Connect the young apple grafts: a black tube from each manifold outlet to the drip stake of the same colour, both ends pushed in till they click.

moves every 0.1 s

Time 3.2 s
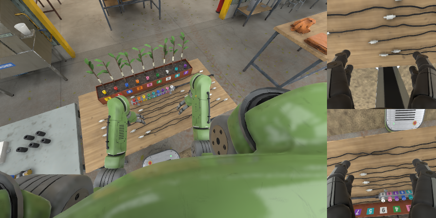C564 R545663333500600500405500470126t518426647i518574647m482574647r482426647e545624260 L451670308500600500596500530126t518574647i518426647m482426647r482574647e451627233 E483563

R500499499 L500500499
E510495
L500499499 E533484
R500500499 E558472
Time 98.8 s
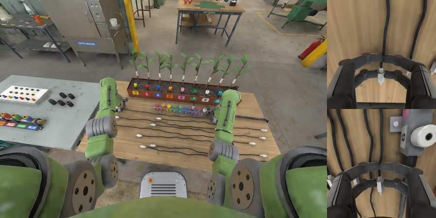C555 R594676348499600500515500599000t519490630i518504630m482509627r482485629e565623277 L419676373500600500487500401000t517508629i518495629m482487628r482511627e438606298 E500555

R500500498t499524479
hold
Rt499524478i500466462m500468472r500536469
Rt499525477i500464461m500467471r500537468
Rm500466471
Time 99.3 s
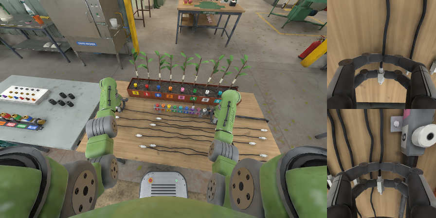C555 R594676348499600500515500599000t519491630i518504631m482510627r482486629e565624277 L419676373500600500487500401000t517508629i518495629m482487628r482511627e438606298 E500555

Rt499526477i500463460
R499493499t499526476r500538467 L501491497
R497482499m500465469 L503476495
R494474493t499527475i500462458r500539466e498496499 L503470482500499499500
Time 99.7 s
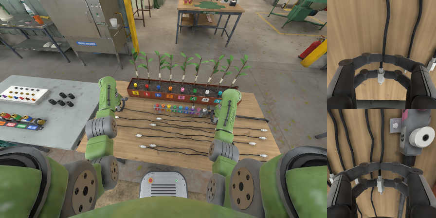C555 R593673347499600500515500599000t519492631i518504632m482510628r482486630e565622276 L419672372500600500487500401000t517508629i518495629m482488628r482511627e439604296 E500555

R492472481m500464468r500539465 L499476461
R492470478504502501500 L494485444500499499500
R493466485510506501500t499527474r500539464 L492490437e507514447
R496463500514509502500 L503492446502500497500e509516451
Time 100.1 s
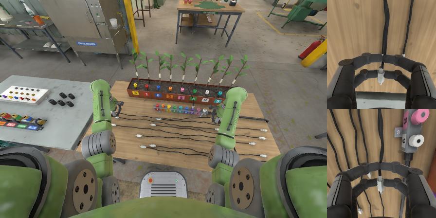C555 R590661342499600507519493598000t519492631i518505632m482510629r482486631e562622269 L418664353501600501488502401000t517508629i518495629m482488628r482511627e441607278 E500555

R499462515515510504500 L521493464506500494500e512517458
R502463526515510505500 L538493488509500490500
R501465530516509506500 L549493510509500487500
R499468529516509508500 L553490523509500485500
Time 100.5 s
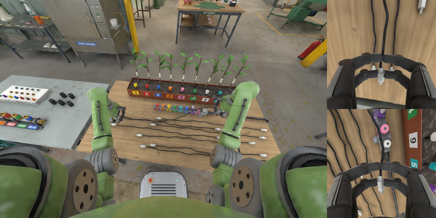C555 R590645352496596529533474591000t519492631i518505632m482510629r482486631e564618271 L432661347513598513489515402000t517508629i518495629m482487628r482511627e445611266 E500555

R495472528515509510500 L553489525508500484500
R493476526515508511500 L553487523508499484500
R492481525515508512500 L555485522508499483500
R493484525515508513500 L556484520507498483500
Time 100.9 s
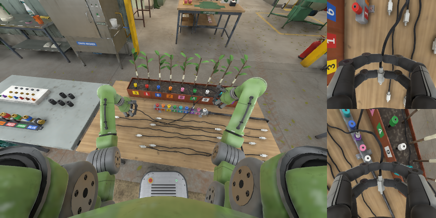C555 R587635364486586550549462579000t519492631i518505632m482510629r482486631e566618272 L454655357533591524495527404000t517508629i518495629m482487628r482511627e448611267 E500555

R494487525514507514500 L556484518506497482500
R496488525514507514500 L557483515506497482500
R499490524514508513500 L557482513505496481500
R502491522514509513500 L557482510504494479500
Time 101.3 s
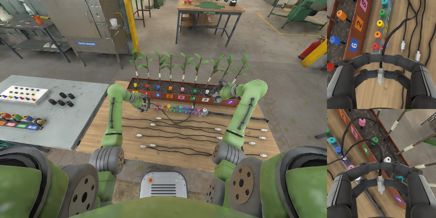C555 R585629375477571567564460565000t519492631i518505632m482510629r482486631e567620273 L478648364553579532507534406000t517508629i518495629m482487628r482511627e450611268 E500555

R505491522514509512500 L558483508503493478500
R508490521514510512500 L558483507502491477500
R512489519514511511500 L557481506501490477500
R516488516514511510500i500462457 L556479505501490476500
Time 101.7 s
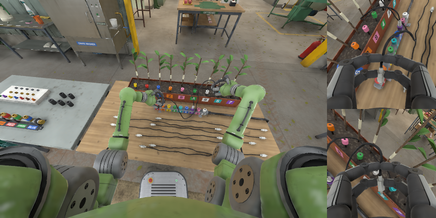C555 R589625385477553582579462547000t519492631i518505632m482510629r482486631e568623272 L503640368570559541528531409000t517508629i518495629m482487628r482511627e454614265 E500555

R519487514514512510500 L555474506502491476500
R521485512515512510500 L552470505502492476500
R523484509514513509500 L550466504502493477500
R525483505514513509500 L549464502502494477500
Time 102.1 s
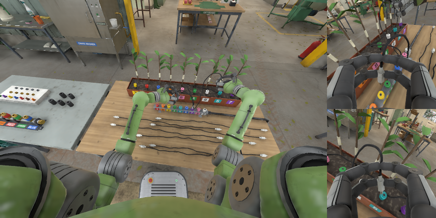C555 R598618391486532594591466525000t519492631i518505632m482510629r482486631e568625271 L525628371579534551547520414000t517508629i518495629m482487628r482511627e457616264 E500555

R526483502514513509500 L548463500502495477500
R527482498514513508500 L547475495502498477500
R528480495514513508500 L546496489501500478500
R529480492514513508500 L535523488500501482500
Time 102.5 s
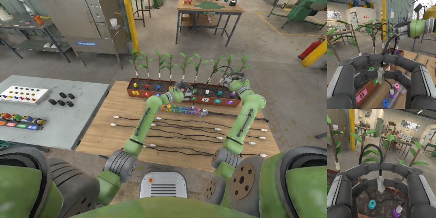C555 R610611391501513599597476502000t519492631i518505632m482510629r482486631e568628269 L546618369584507554554505416000t517508629i518495629m482487628r482511627e462620265 E500555

R529479489514513508500 L518546492500500489500
R527480487513512508500 L504557499
R524482486512511507500 L497557503500497499500
R520485486510509506500 L494547506500496500500
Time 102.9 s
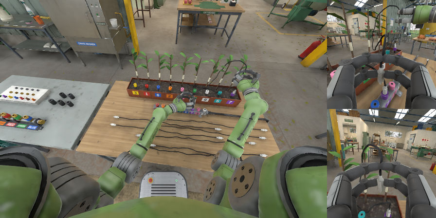C555 R622602387518496598598488482000t519492631i518505632m482510629r482486631e568629266 L550638368584499555555500416000t517508629i518495629m482487628r482511627e463631265 E500555

R516487487508508505500 L494538505500496500500
R511491491506505503500 L495524504500497501500
Re500500500 L498512501e501507501
hold
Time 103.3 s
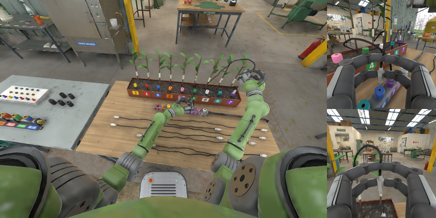C555 R628599383525488596597495474000t519492631i518505632m482510629r482486631e567630265 L548650370581500558558500419000t517508629i518495629m482488628r482511627e463635266 E500555

R498499499
hold
hold
hold
R498498499 L498499499
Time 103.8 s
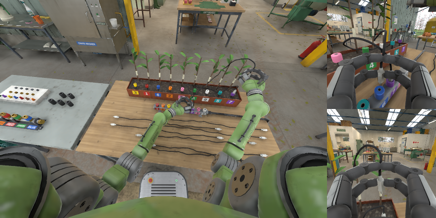C555 R628598383525488596597495474000t519492631i518505632m482510629r482486631e567629265 L549649370581500558558500419000t517508629i518495629m482488628r482511627e463635266 E500555

hold
R498498499
hold
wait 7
L499505500500500499500
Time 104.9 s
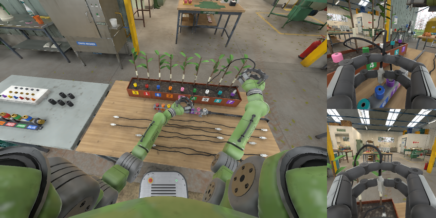C555 R627598383525489596597495474000t519492631i518505632m482510629r482486631e567629265 L548649370581500558558500419000t517508629i518495629m482488628r482511627e463635266 E500555

L500510502501500498500
L500512502
L500509500
L499508499
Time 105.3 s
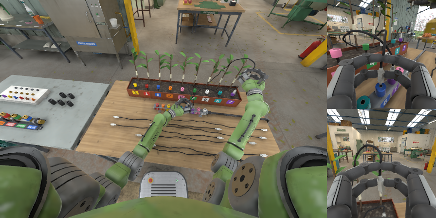C555 R627598383525489596597495474000t519492631i518505632m482510629r482486631e567629264 L549654371581498558558500419000t517508629i518495629m482488628r482511627e464637267 E500555

L499507498
L498507498
L498509498r500468474
L498512499m500534470
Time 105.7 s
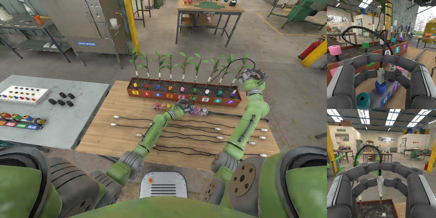C555 R627598383525488596596495474000t519492631i518505632m482510629r482486631e567629265 L549656372581498558558500419000t517508629i518495629m482488628r482511627e464637268 E500555

L498512499
L498512498
hold
hold
